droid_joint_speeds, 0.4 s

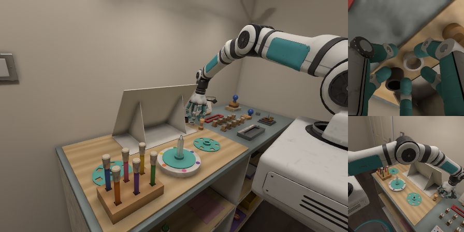R joints 30 68 52 6 61 -112, 683 -331 55, 2 10 -99, 20 98 10, 45, tips 0 -31 146, 29 -9 147, 18 25 146, -18 25 146, -29 -10 146. Torso joints 779. Base. Camera 111 480 420, 64 -69 -35, -71 -70 8

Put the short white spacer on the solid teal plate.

[-0.01, -0.02, 0.07, 0.00, -0.05, 0.00, 0.71, 0.000, 0.000, 0.000, 0.000, 0.000, 0.000, 0.000, 0.000, 0.000, 0.000, 0.000, 0.000, 0.000, 0.000, 0.000, 0.000, 0.000, 0.000, 0.000]
